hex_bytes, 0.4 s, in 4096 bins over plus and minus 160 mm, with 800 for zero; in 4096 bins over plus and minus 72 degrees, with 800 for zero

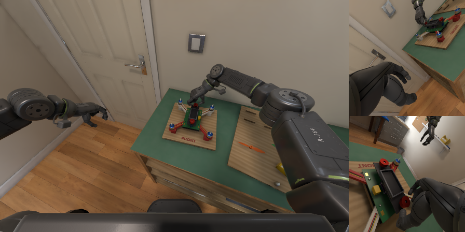R 119 465 470, 0 100 0, -98 0 -19, 24, tips 13 14 91, 13 65 92, 5 37 63, -8 34 55, -18 33 50. L -315 391 299, 0 100 0, -50 0 -87, 32, tips 13 -17 104, 20 -62 105, 5 -62 105, -8 -34 55, -18 -32 50. Base. Head 0 50. Camera 563, 0 77 64, 100 0 0

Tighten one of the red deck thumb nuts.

7FB7FE7FC800800800C428028317F680A7AC7F380080080080080080080080080080080080080080080098F800800800800800800800800800800800800800800800800800800800800
